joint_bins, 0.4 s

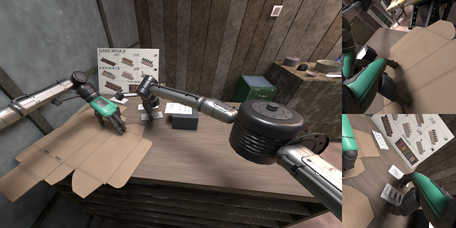R joints 91 -10 -89 50 53 -63 51, 620 163 34, 4 -5 -100, 96 28 2, 61, tips 14 6 124, 24 81 125, 6 82 125, -10 42 57, -22 41 53. L joints 81 54 -73 66 118 -94 -97, 515 313 28, 0 -2 -100, 32 95 -2, 96, tips 15 12 123, 24 -106 124, 7 -106 125, -10 -40 66, -22 -39 59. Torso joints 239. Base. Head 6 32. Camera 146 9 422, 77 8 -63, 10 -100 -1

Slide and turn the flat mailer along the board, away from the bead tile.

146 128 142 130 139 111 118 162 129 131 128 128 128 128 129 128 128 128 126 131 129 126 131 128 128 128 128 128 128 128 255 128 128 128 128 128 128 128 127 128 128 128 128 128 128 128 128 128 128 128 128 128
